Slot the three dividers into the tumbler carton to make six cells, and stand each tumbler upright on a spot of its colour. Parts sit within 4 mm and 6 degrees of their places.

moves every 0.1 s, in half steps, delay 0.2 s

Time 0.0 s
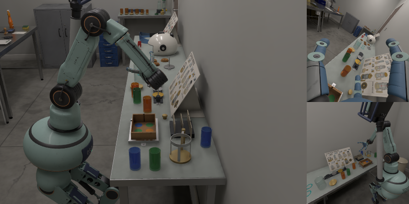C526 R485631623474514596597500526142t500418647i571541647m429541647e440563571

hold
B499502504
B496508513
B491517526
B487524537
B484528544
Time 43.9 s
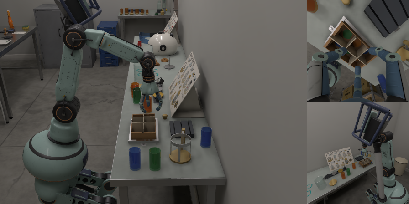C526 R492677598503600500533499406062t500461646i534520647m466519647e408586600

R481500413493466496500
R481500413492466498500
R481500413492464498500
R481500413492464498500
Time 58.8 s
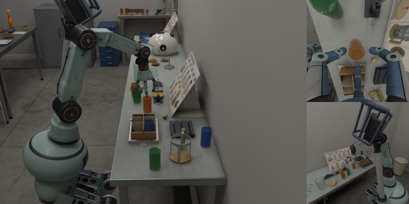C526 R487683658510599506587494451063t500460646i534520647m466520646e417588606

R498534499
R498532499
R500522500
R500512500
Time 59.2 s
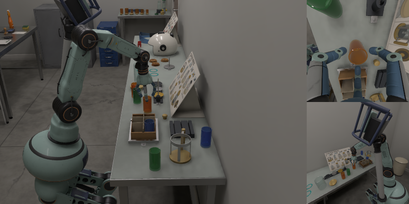C526 R487690657511599506587494451063t500460646i534520647m466520646e419589607

hold
hold
hold
Rt500512500i490494500m510495500
Rt500503499i496498499m504498499
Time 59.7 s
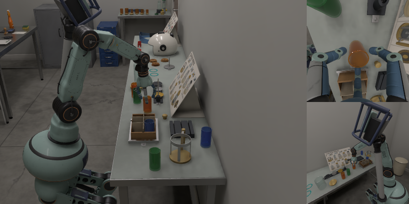C526 R487692657511599506587494451063t500460646i534520647m466520646e420589607

Rt500503500i497498500m503499500
Rt500505500i496497500m504498500
Rt500504501i497498501m503498501
Rt500504500i496498500
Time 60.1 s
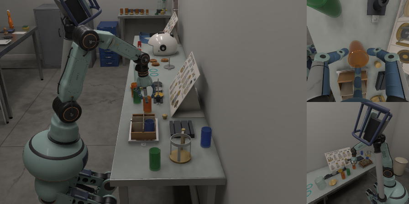C526 R487692657511599506587494451051t500467646i529517646m471517646e420589607

Rm502499499
Rt500506498i492495497m507496497
Rt500510497i488492495m511493496
Ri487492495m512493496
Rt500510497
hold
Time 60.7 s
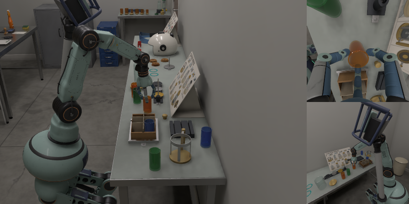C526 R487692657511599506587494451046t500470647i527516646m473515646e420589607

hold
R500486500
R500468500
R500440500
R500418500500502500500
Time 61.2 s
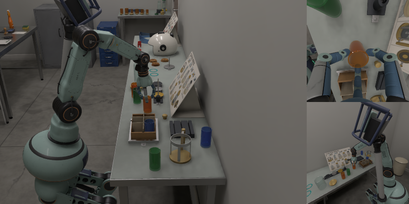C526 R487690657511599506587494451046t500470647i527516646m473515646e418589607

R500404491502514501500
R502404479501526503500
R506420455499534502500
R508440434499536502500
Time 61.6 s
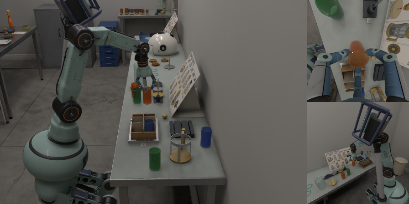C526 R487672656511599506583494445046t500470647i527516646m473515646e412587602

R508464413499534502500
R508482400499532502500
R508494396497532501500
R508500396497530501500i489491496
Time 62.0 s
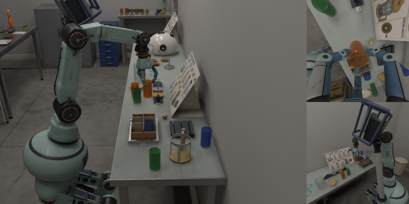C526 R488660640511599504566496425046t500470647i527516646m473515646e405585598

R509502394498530499500
R509502394498530499500
R508506404497528501500
R509512416497526501500
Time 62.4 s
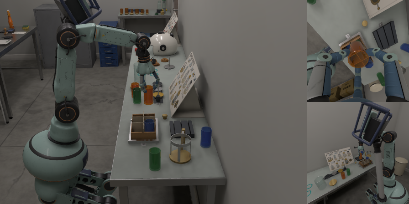C526 R490660617511599501547496412046t500470647i528515646m474515646e400584598

R505518448498520499500
R500522479498512499500
R501516494
R501508498498502499500
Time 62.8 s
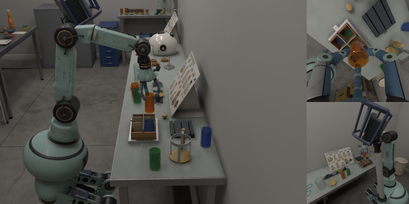C526 R492663602511599499531496405046t500470647i528515646m474516646e401584600

hold
hold
hold
hold
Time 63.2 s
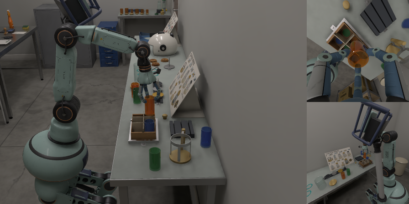C526 R492665602511599498529495405046t500470647i528515646m474516646e401584600

hold
R500512500t500510496i488493495
R497526501
R497536501
R497538501501502498500
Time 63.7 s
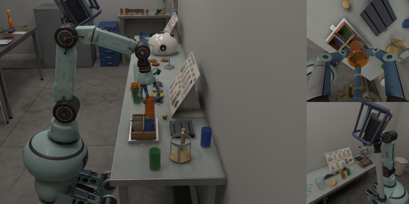C526 R492668602511599498529495405046t500470646i527515646m474516646e401584600

R498536499
R498534499
R500538500
R500544500
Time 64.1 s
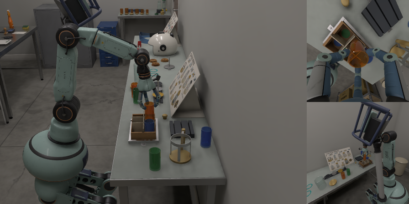C526 R491676602512599498529495404046t500470646i527516646m474515646e403585600

R500548500
R500548500
R499538502
R499526502
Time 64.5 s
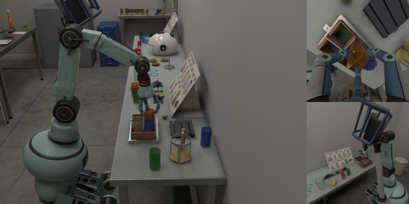C526 R491686602512599498529495404046t500470646i527516646m474515646e407585600

R498518499
R501514498
R500508500
hold
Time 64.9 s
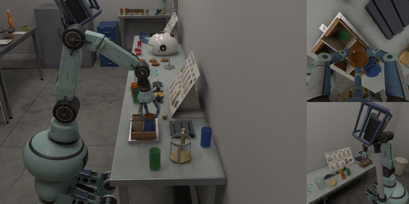C526 R491691602512599498529495404045t500470646i527516646m474515646e410586600

hold
hold
R500500500
hold
R500500500
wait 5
Rt500507498i492494497m507495497
Rt500502499i498498499m502498499
Rt500499500i501501500m499501500
Rt500497500i503502500m497502500
Rt500495500i504503500m495503500
Rt500492500i506504500m493503500
Rt500494500i504502500
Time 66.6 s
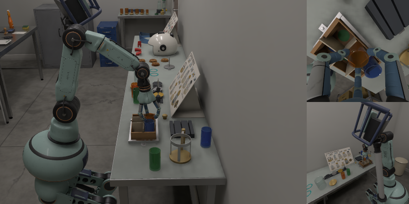C526 R491691602512599498529495404051t500467646i530517646m472517646e410586600

Ri502501500
R500496500
R500486500
R500470500500498500500
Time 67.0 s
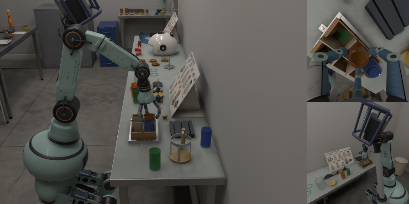C526 R491691602512599498529495404063t500461646i534520646m466520646e409586600

R498452504500492500500
R497444514499484502500
R490456544499474502500
R484476573499466502500
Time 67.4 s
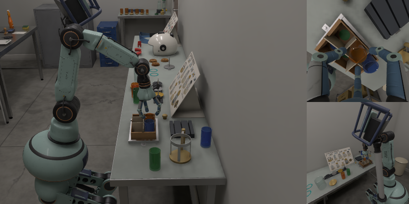C526 R491683603512599499533495406063t500460646i534520646m466520646e405585600

R479490593499462502500
R477498599499462502500
R476500600502464501500
R475500602502464501500
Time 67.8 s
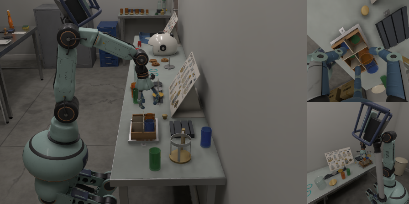C526 R487678619511599500556494417063t500460646i534520646m466520646e403585598

R475502602502462501500
R475502602502462501500
R475502602502464501500
R475502602502462501500
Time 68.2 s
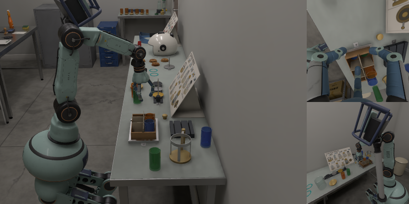C526 R481678641510599503577494436063t500460646i534520646m466520646e407585599

R474502604502462501500
R476502605500462500500
R476502605501462498500
R476504600503462499500
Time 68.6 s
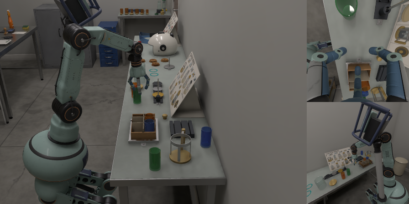C526 R476678664509599505592493460063t500460646i534520646m466520646e414587605

R478508588503464499500
R483514570502470501500
R489520542502478501500
R496520516503488499500
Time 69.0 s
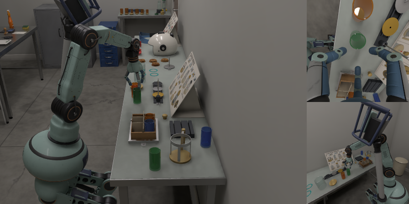C526 R471679684509599507599492487063t500460646i534520646m466520646e419590614

R500514504501494498500
hold
R500502500
R501500498502500501500
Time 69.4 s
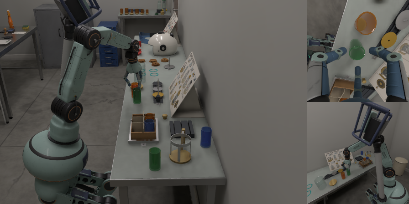C526 R470683688508599508600492496063t500460646i534520646m466520646e420591616

R500500500
hold
hold
R501502498
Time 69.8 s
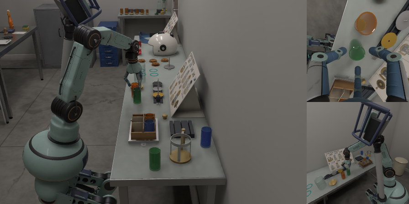C526 R470683688508599509600492496063t500460646i534520646m466520646e420591616

R502510496
R502518496
R502528496
R502534496
R501530498
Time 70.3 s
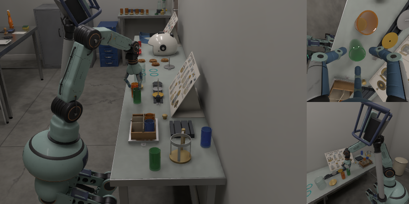C526 R470685688508599509600492496063t500460646i534520646m466520646e421591616

R498522499
R498512499
hold
hold
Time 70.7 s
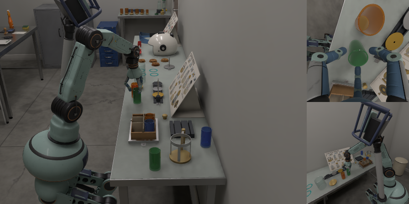C526 R470691687508599509600492496063t500460646i534520646m466520646e422592618

Rt500505500i495497500m504498500
Rt500511500i490494500m510495500
Rt500508500i493496500m507496500
Rt500503499i496498499
Rt500503499i493496498m506496498
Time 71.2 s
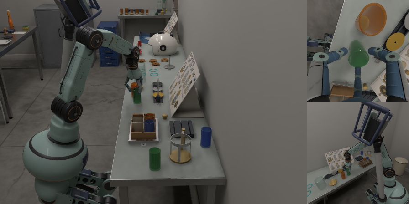C526 R470691687508599509600492496050t500468646i529516646m471517646e422592618

Rt500507497i489494496m510494496
Ri490494496
Rt500510497i489493496m512494496
Rt500509498
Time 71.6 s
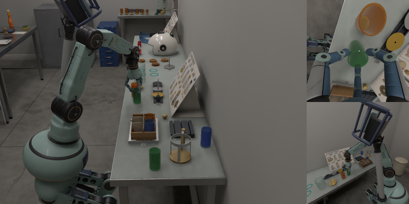C526 R470692687508599509600492496046t500469646i527515646m473515646e422592618

hold
hold
R500484500
R500466500
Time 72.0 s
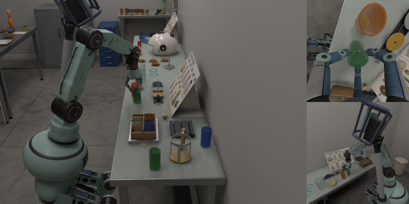C526 R470691687508599509600492496046t500469646i527515646m473515646e422592618

R500440500
R500418500498502499500
R501410494497516501500
R506412485499530502500
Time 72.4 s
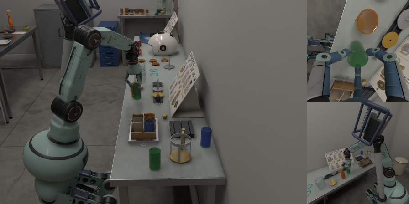C526 R470679687508599509600492495046t500469646i527515646m473515646e419590614

R510426469499536502500
R514442453499538502500
R521464436499538502500
R525478423499538502500
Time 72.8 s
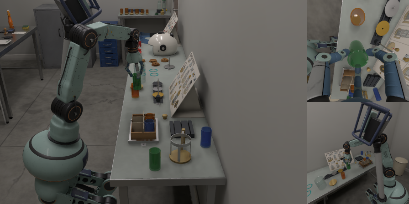C526 R472663680509599506595493470046t500469646i527515646m473515646e415588609

R528488410499538502500
R527496403498536499500
R529498400498536499500
R532498399498536499500
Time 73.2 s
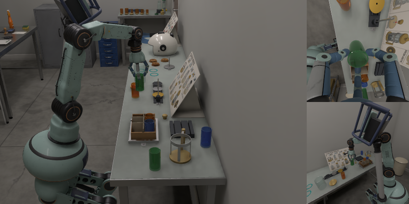C526 R478660661509600503583494444046t500469646i527515646m473515646e410586601

R532500399498538499500
R531500396498538499500
R530498398498538499500
R530500402498536499500
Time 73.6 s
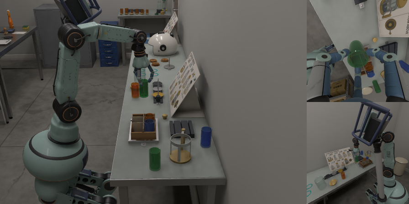C526 R485660639510600501564494423046t500469646i527515646m473515646e404585597

R528506410496534498500
R523512424496532498500
R515518456498522499500
R506520485498512499500
